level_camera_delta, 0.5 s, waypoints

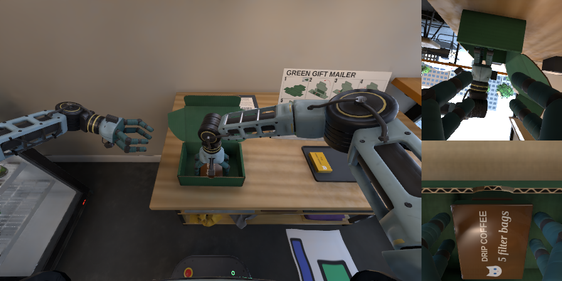R 4 548 317, 0 100 0, -100 0 1, 97, tips 19 -56 131, 19 57 132, -19 56 131, -19 -56 131. L -219 416 353, 91 40 -6, 0 16 99, 44, tips 19 30 131, 19 -30 131, -19 -30 131, -19 30 131. Base. Head 0 50. Camera 1379, 0 77 64, 100 0 0

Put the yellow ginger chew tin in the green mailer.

R501474500499501500508t500495500i500503500m500504500r500495500 Lt500500500i500500500m500501500r500499500 B500500500 E500500
